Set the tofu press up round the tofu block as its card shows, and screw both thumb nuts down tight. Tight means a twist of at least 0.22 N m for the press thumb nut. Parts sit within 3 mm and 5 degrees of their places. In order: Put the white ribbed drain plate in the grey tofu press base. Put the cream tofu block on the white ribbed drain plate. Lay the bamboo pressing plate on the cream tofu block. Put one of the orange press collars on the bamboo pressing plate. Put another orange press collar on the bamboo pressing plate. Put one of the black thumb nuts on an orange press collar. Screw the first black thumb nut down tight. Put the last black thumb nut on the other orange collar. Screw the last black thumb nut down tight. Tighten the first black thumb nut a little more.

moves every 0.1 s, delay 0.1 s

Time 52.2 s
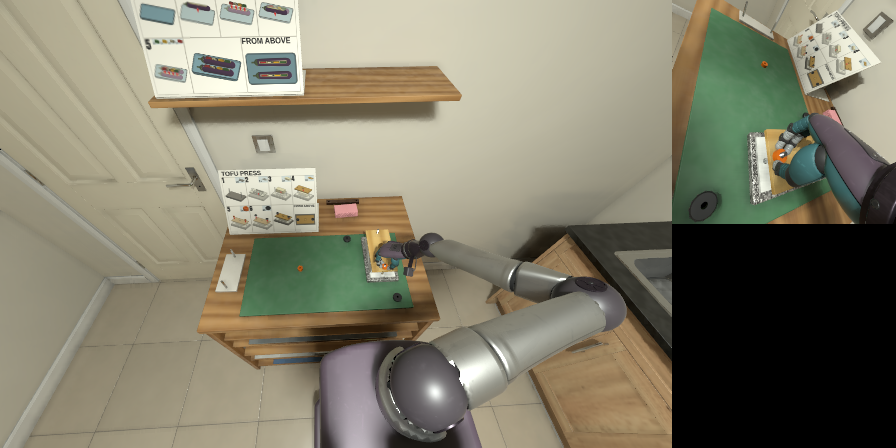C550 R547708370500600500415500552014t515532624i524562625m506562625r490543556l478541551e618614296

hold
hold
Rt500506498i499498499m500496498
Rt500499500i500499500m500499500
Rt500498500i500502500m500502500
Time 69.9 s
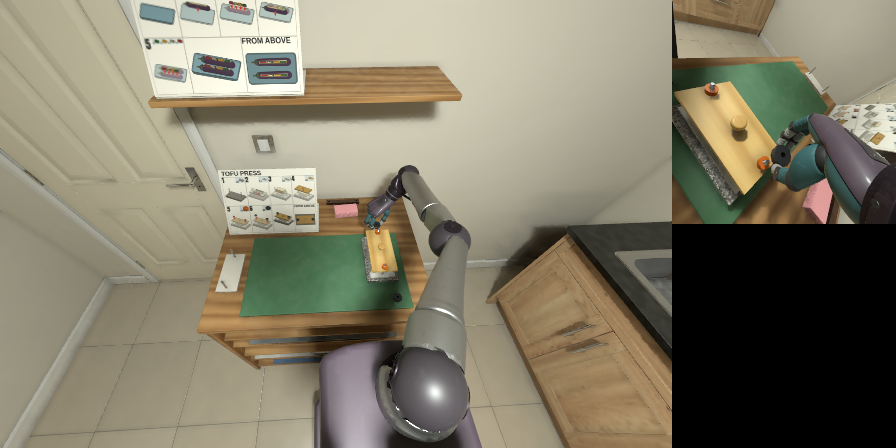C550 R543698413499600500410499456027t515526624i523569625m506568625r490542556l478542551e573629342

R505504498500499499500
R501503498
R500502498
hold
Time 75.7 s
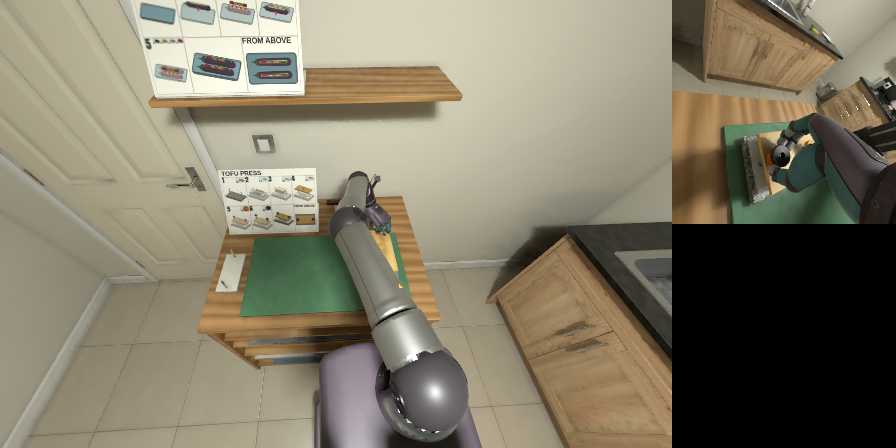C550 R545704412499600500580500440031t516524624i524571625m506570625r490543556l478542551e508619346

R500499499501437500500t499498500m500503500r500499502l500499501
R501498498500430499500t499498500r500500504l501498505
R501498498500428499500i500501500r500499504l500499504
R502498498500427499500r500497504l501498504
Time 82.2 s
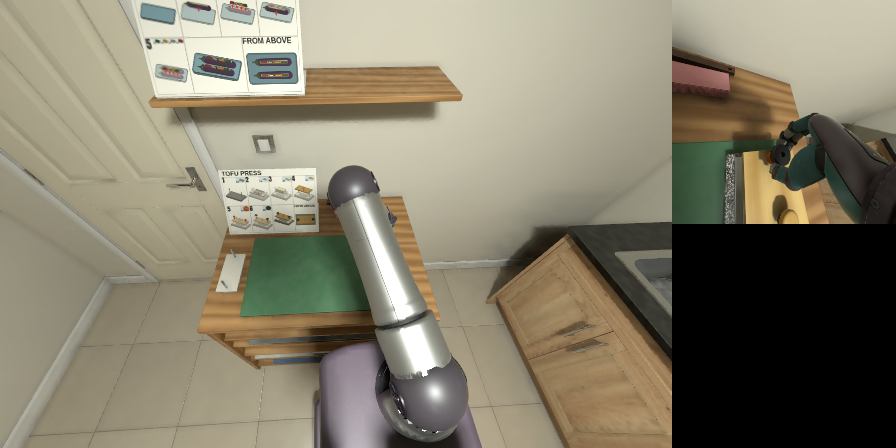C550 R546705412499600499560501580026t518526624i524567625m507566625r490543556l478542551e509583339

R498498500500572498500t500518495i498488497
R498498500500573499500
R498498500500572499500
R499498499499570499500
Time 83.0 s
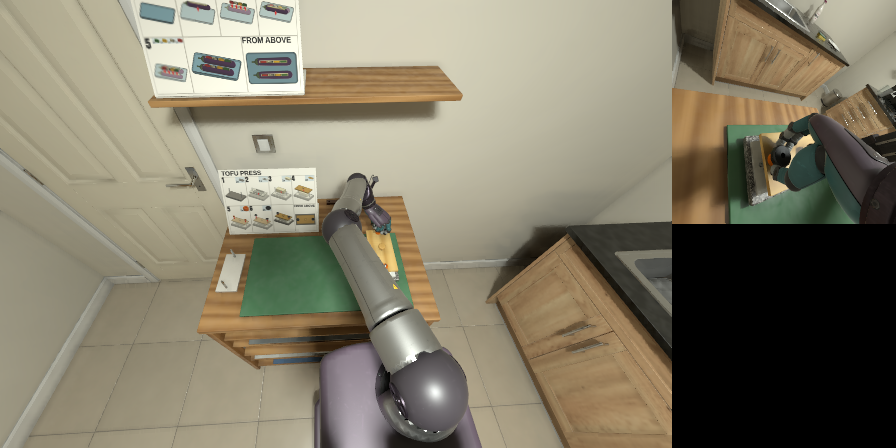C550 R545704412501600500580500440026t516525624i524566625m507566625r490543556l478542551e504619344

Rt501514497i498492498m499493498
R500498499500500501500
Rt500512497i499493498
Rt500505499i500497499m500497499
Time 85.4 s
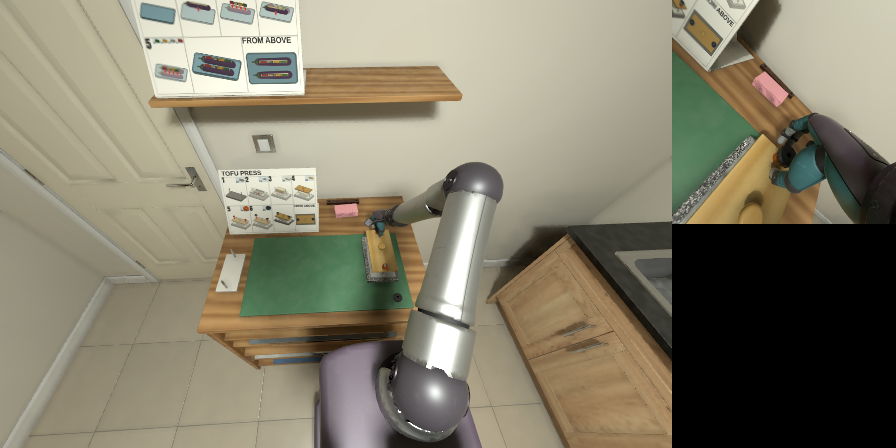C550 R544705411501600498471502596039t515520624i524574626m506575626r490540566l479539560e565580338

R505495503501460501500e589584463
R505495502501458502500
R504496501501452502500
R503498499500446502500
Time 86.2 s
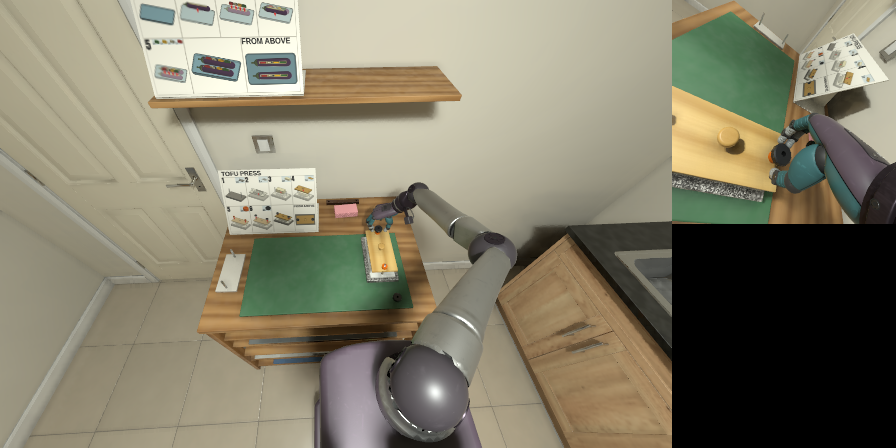C550 R545705413501600501400501505039t515520624i523574626m506575626r490540566l479539560e592625330

R499499498499449500500
R498498498499461500500
R498498498499477500500
R499498498500490499500
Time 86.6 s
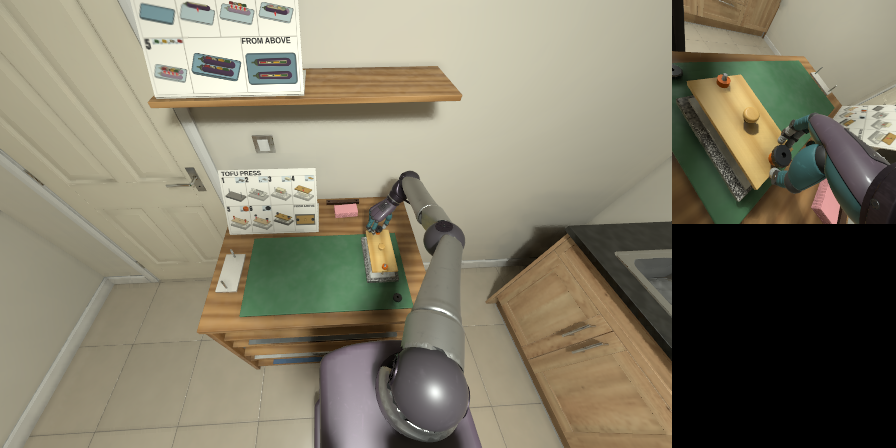C550 R545705412499600500413499450039t515520624i523574626m506575626r490540566l479539560e570630343

hold
hold
hold
Rt500510500i500489500m500489500
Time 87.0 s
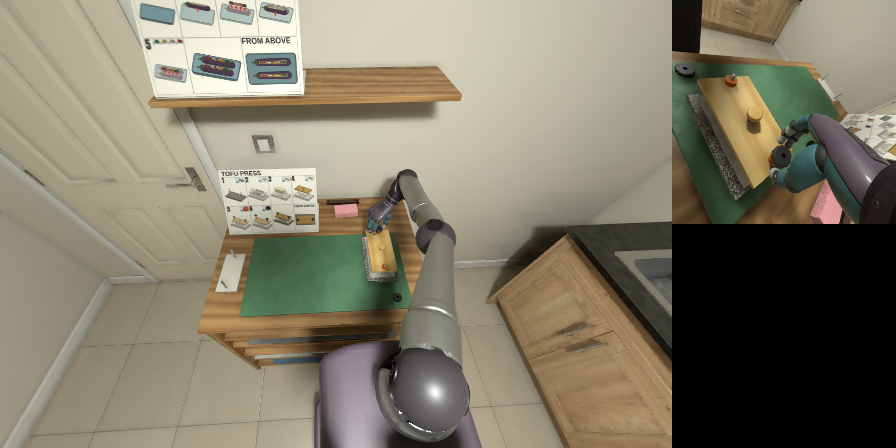C550 R545704412500600500416500446039t515520624i523574626m506575626r490540566l479539560e565631345

Rt500506499i500497499m500496499r500500499l500500499
Rt499500500i500496500m500495500r500500499l500501500
Rt500504499i500496499m500497499
Rt501513498i499492499m500493498r500500498l500500498
Rt502521495i499490498m499491497r500500497l500500497
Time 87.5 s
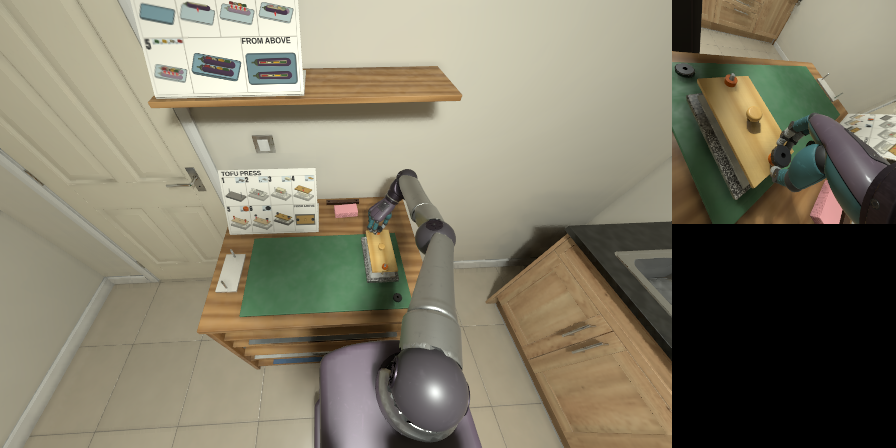C550 R545704412500600500416500446030t515523624i524568625m506568626r490540566l479539560e565631345

R500499498500508500500t502522494i499490497m499491496r500500497
R500499498500523500500i499489497m500490497r500500497l501501498e540497485
R500499498500536500500r500500497l501501498
R501499498500547500500r500500497l501501498
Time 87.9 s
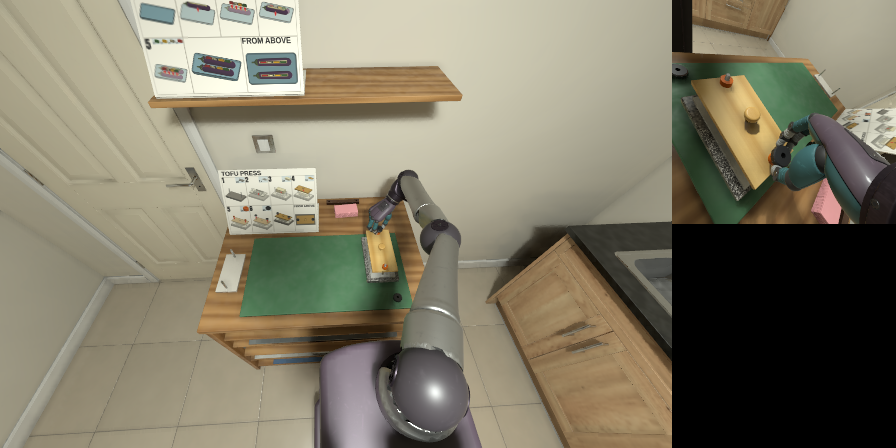C550 R545705412500600500411500454026t515525624i524566625m506566625r490540562l479540556e570630343

R501499498500557500500t503521494m499490496r500500497l500500498
R500499498501565501500e562480456
R500499498501566501500r500501498l500500498
R500498498501563501500
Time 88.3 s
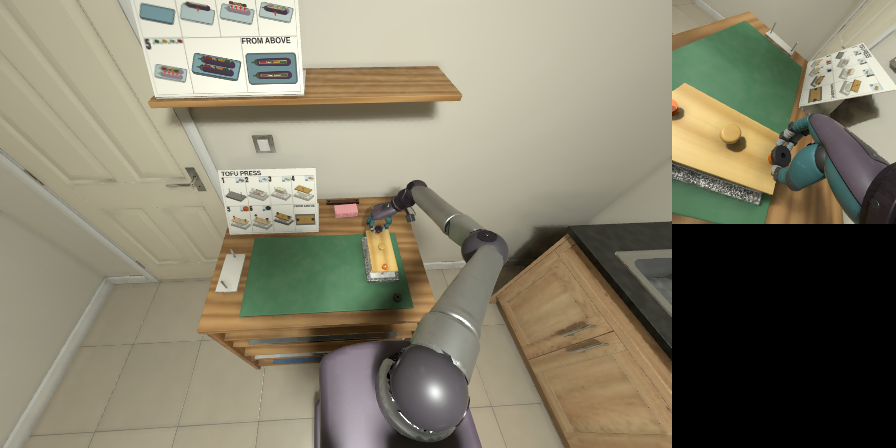C550 R545705412501600499401502516026t514525624i524566625m506566625r490540559l479540554e592625331

R500499498501555501500
R499499498501548501500t504521494i498489497r499501499l500501498
R498500497501542500500
R498500497501540500500
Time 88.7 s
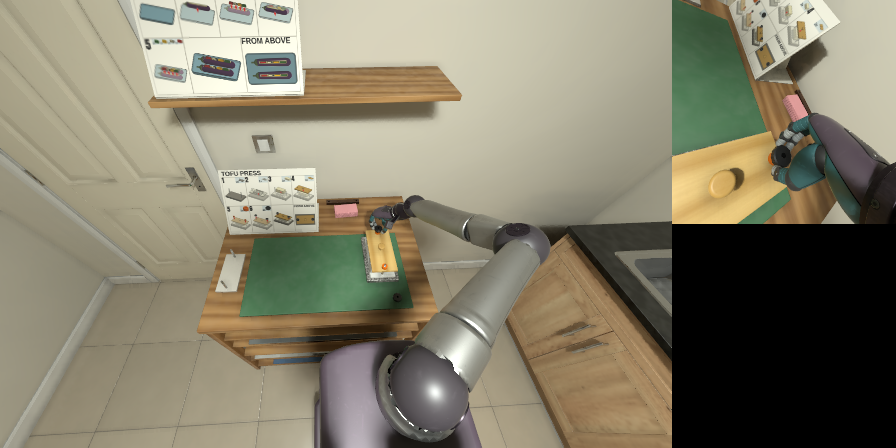C550 R545705412500600499434501575026t514525624i524566625m506566625r490541557l479541552e597607326

R499500497500537500500r500501499
R500500497500536500500
R500499498500535499500e382462526
R500499498500535499500t507520494
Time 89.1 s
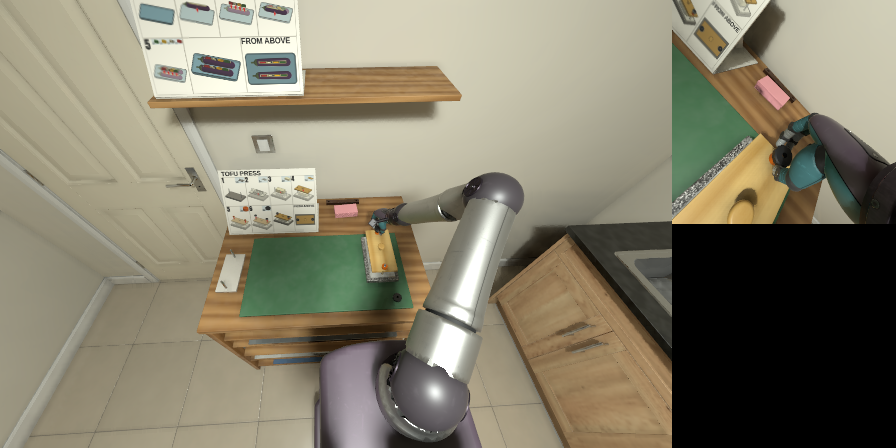C550 R544705412499600499474500597026t513526624i524567625m506568625r490542556l478542551e570582336

R500499498500539498500
R500499498500543498500
R500499499500547498500i498486496r500501500
R500499499499554498500
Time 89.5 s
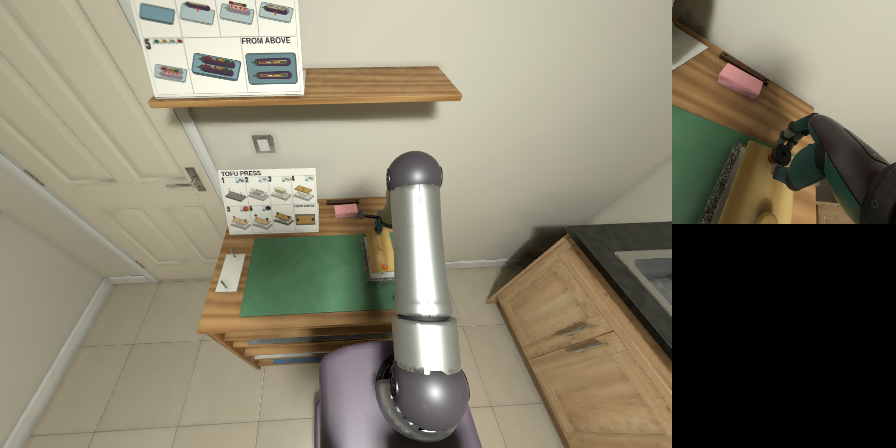C550 R545705412499600500520501598026t516527624i524568626m506567625r490542556l478542551e531577341

R499499499499562499500t501519495e386560480
R498498500500568499500
R497498500500571498500
R497498500500572498500
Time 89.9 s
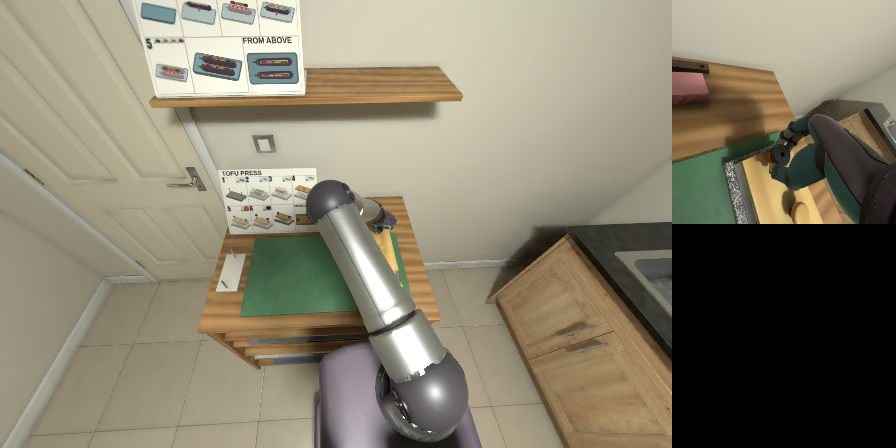C550 R546705412498600499579502561026t518526624i524567626m506566625r490543556l478542551e495593336

R498498500500572499500t500521494i498488497m500492498
R499498500500571499500
R499498499499568499500
R499498498499552500500
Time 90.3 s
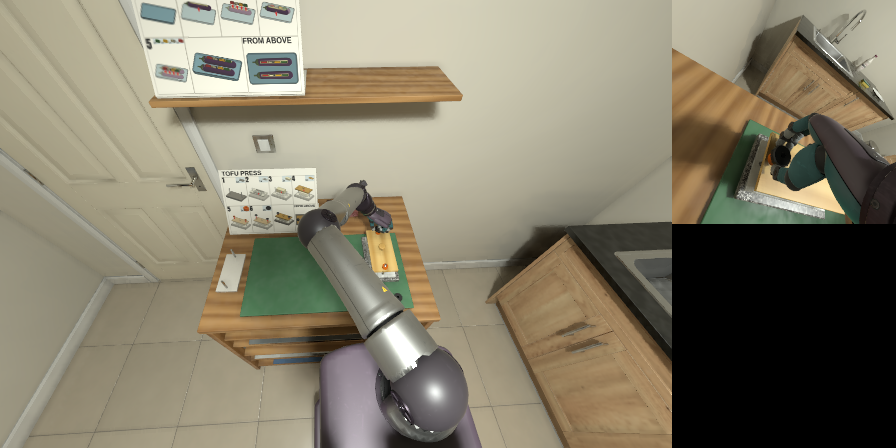C550 R546705412499600501598501479026t515525624i524567626m506566626r490543556l478542551e493614339

R500498498499530500500
hold
hold
hold
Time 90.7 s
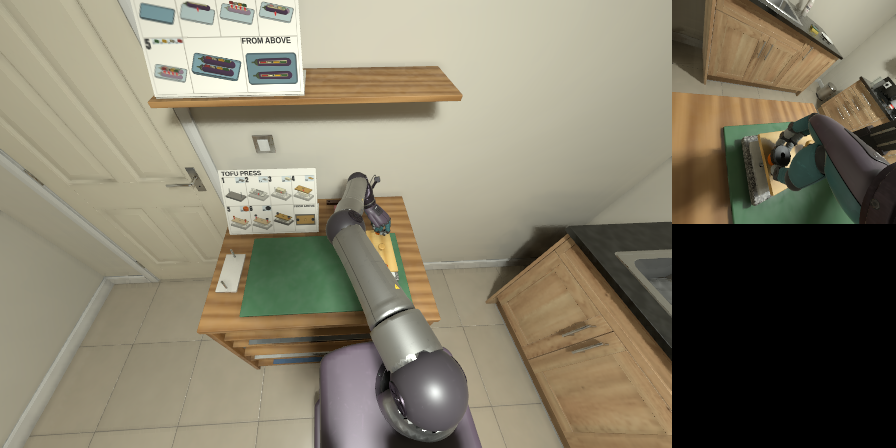C550 R545705412501600500578499437026t515525624i524567626m506566626r490543556l478542551e506621345

R500498499500500501500t502520494m500491496
Rt501510498i499494499m500496499
R500499499500499501500t500499500i500501500m500501500
R500499499500496501500t500498500i500502500m500502500
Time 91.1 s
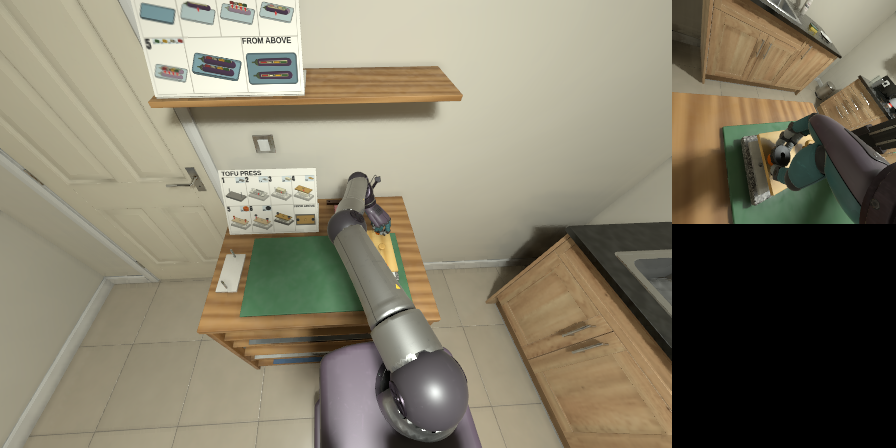C550 R545705412500600500577500437026t516525624i524567626m507567626r490543556l478542551e507621346

R500499499500490500500t500496500i500504500m500504500
R500500499500472500500t500494500i500506500m500507500r500499502l500499502
R500500499501452500500t500496500r500498504l500499503
R500499499501438500500i499502499m500503499r500498507l501498506
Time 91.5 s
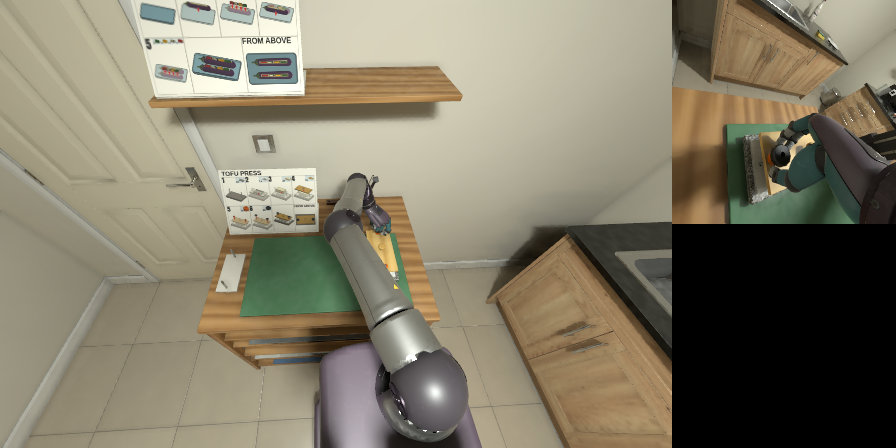C550 R545705412500600500585500447036t516521625i524572626m507572626r490543557l478541551e503619344

R501498498500431500500t499500500l500499504
R502498498500429499500r500500503
R502498498500428499500m500499500r500500502l500500502
R502499497501430499500t500501500r500500502
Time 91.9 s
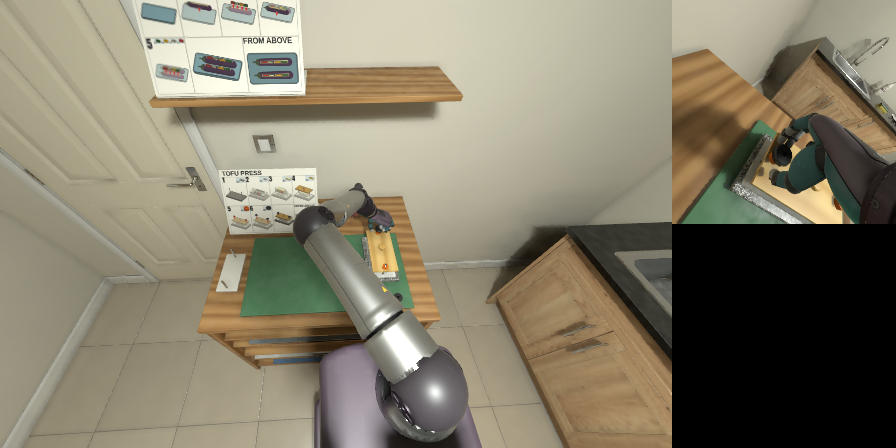C550 R546705413499600499598502522040t515519625i523574625m507574625r490541563l478539556e489606336

R502500497501432500500
R500499498502438500500r500499501l501500502
R499497500502444501500
R498496501502449501500
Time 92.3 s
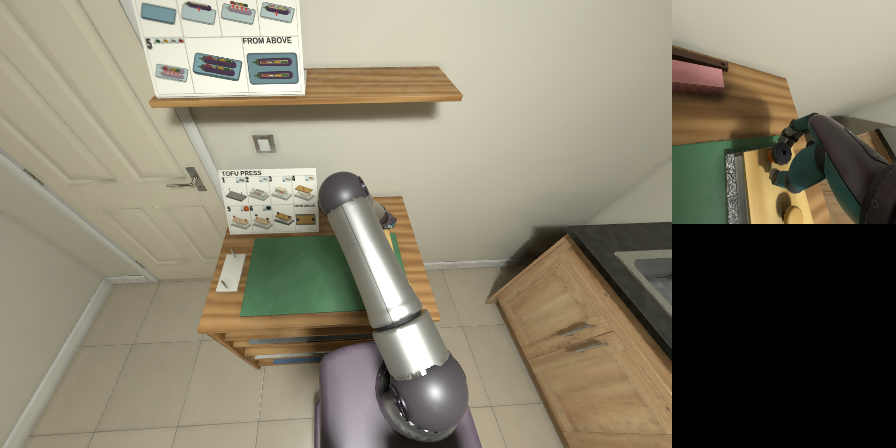C550 R546706411500600498551502586039t515520625i523574625m507574625r490541565l478539559e509584340

R499495501502454501500
R500496501502459502500
R500496501501463502500
R501497500501465501500
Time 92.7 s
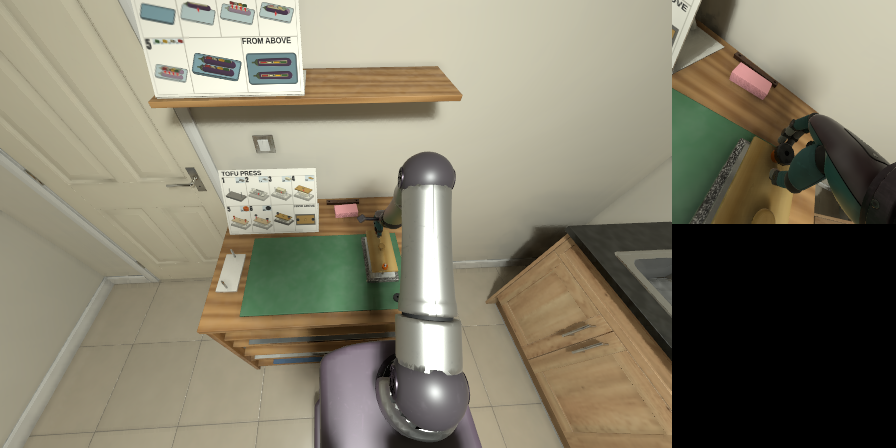C550 R545706411501600499496501600039t515520625i523574625m507574625r490540566l479539560e547577341

R502496502501465501500
R504496502501463501500e606571463
R506495503501462501500
R505495502502460502500
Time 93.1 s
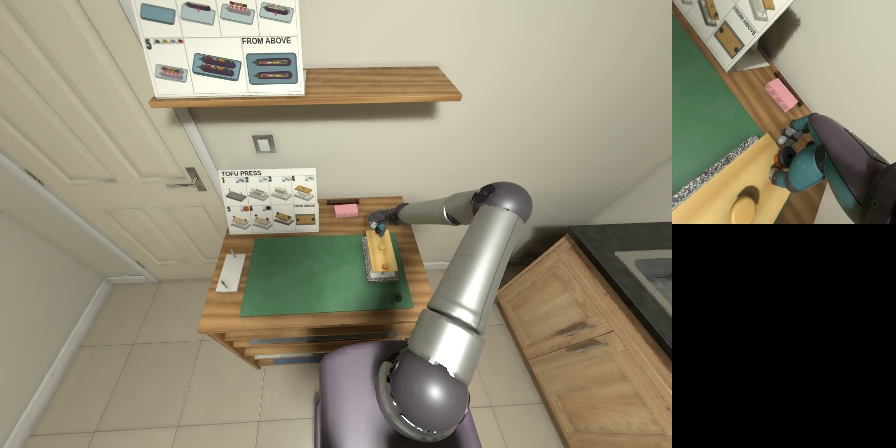C550 R544706411501600498455502589039t515520625i523574625m507574625r490540566l479539560e585591332

R503496501501454502500
R502498500500447502500
R501499499500439501500
R500500498500433501500
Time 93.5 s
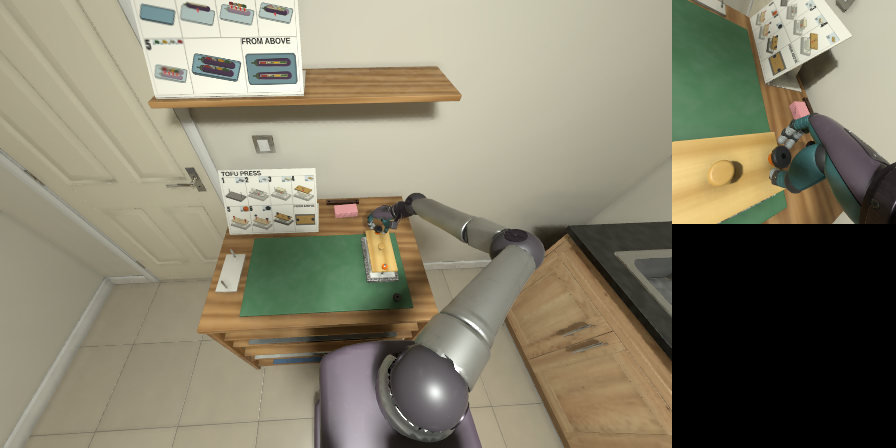C550 R545705413501600500415501553039t515520625i523574625m507574625r490540566l479539560e598618325

R499499498500435501500
R498499498500442501500
R498499499500449500500
R498498499500461499500
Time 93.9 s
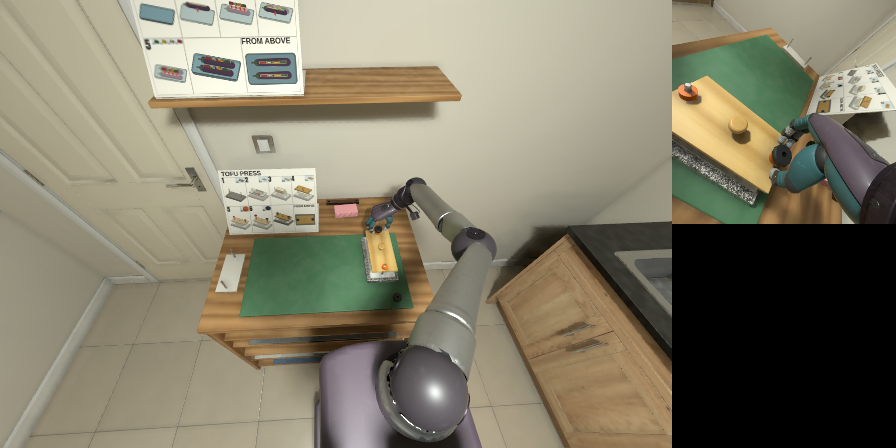C550 R545705412500600500402500480039t515520625i523574625m507574625r490540566l479539560e582628337

R498498498499477499500
hold
R501498498
R501498499500499499500
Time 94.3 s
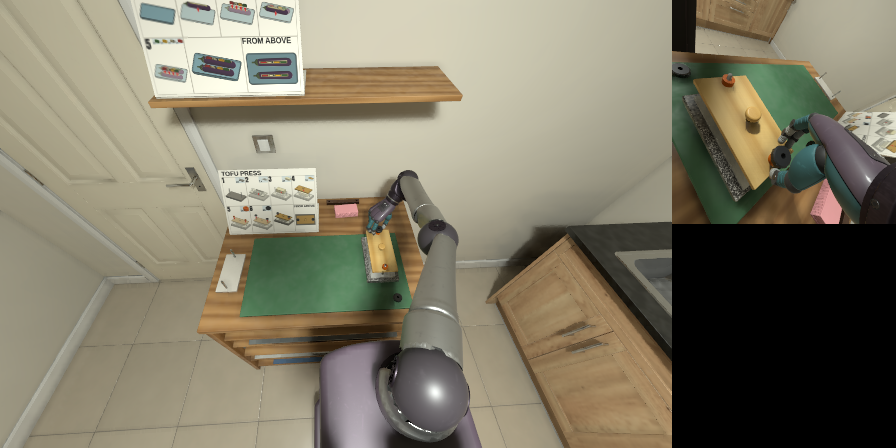C550 R545705412499600500415499447039t515520625i523574625m507574625r490540566l479539560e566631345

hold
hold
hold
Rt500506500i500489500m500490500
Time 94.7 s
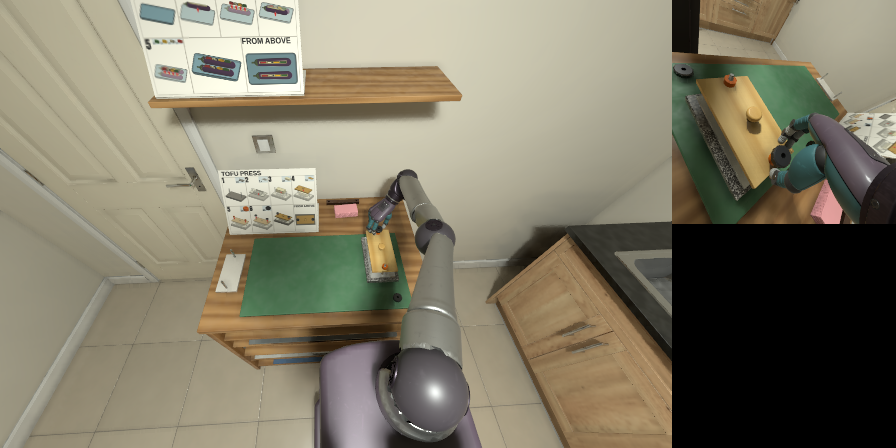C550 R545705412500600500415500447039t515520625i523574625m507574625r490540566l479539560e565631345

hold
Rt500505500i500495500m500495500
Rt500503499m500498499
Rt501512497i499496499m499495498r500501498l500500498
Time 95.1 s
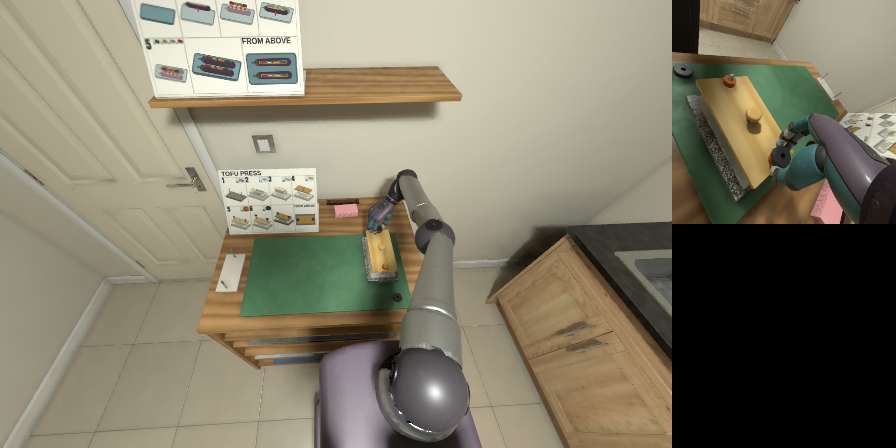C550 R545705412500600500415500447029t515523625i524567626m507567626r490540566l479539560e565631345

Rt501518495i499491497m499491496r500500497
R500500498500509500500t502520495i499489497m499489496r500500497l501500497
R500499498500524500500t502520495r500500497e543496483
R500499498500537500500r500500497l501500498
R500499498501548500500r500500497l500500498
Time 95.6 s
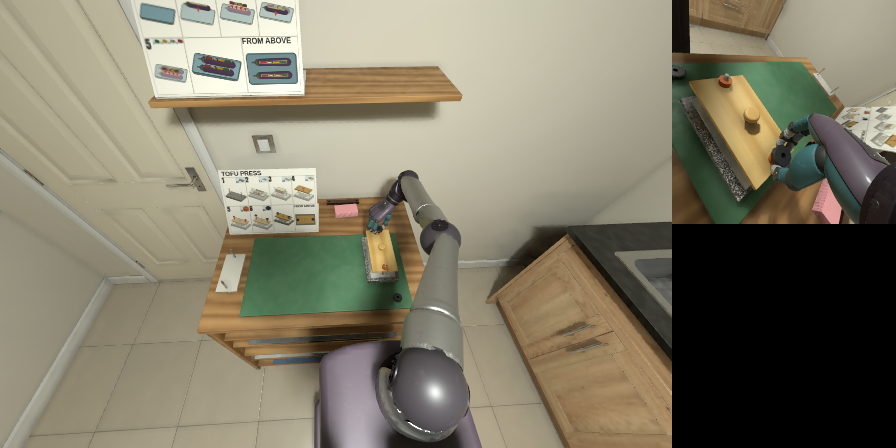C550 R545705412500600500410500456026t515525624i524566625m506566625r490540562l479539557e571630343

R500499499501559500500r500500497l500500498
R500499498501566501500e562479455
R500499498501566501500r500501498l500501498
R500499498501562501500
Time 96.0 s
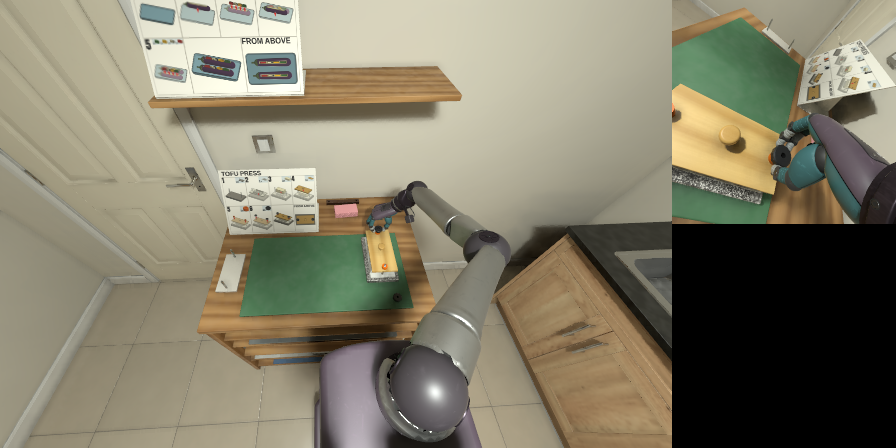C550 R545705413502600499402502519025t515526624i524566625m506566625r490540559l479539554e593624330

R499499498501554501500
R499500498501547501500i498490497r499501498l500501498
R498500497501541501500
R499500497500538500500
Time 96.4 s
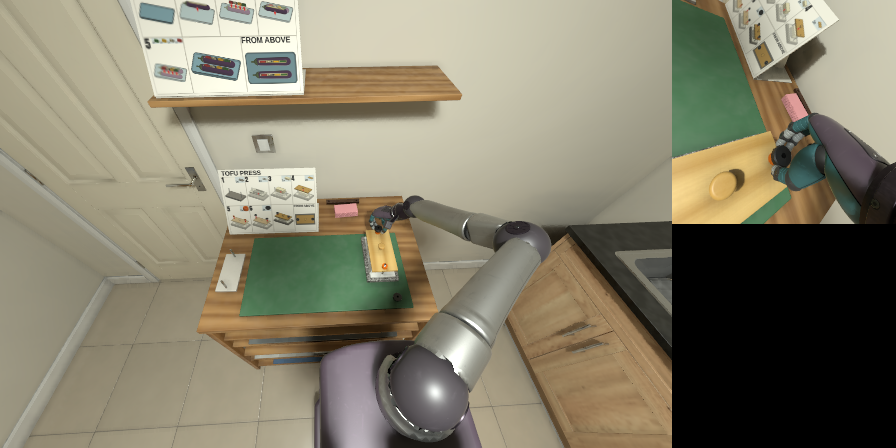C550 R545704413500600499436501577025t514526624i524566625m506566625r490541557l479541552e596605326

R499500497500536500500r500502499
R500500498500535500500
R500499498500535499500e381464527
R501499498500535499500t507519495m500488496
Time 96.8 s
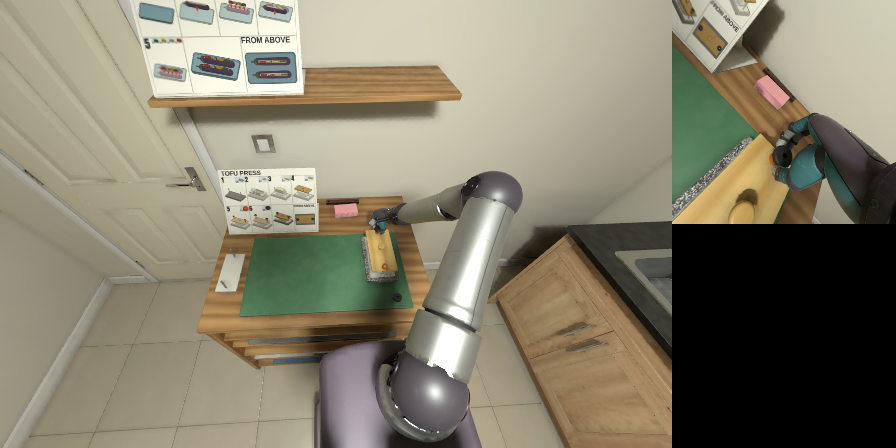C550 R544705412499600499475500597025t512526624i524566625m506567625r490543556l478541551e569581336

R501499498500539498500
R501500498500545498500
R500499498500550498500
R500499499500557498500t502517495i498487497
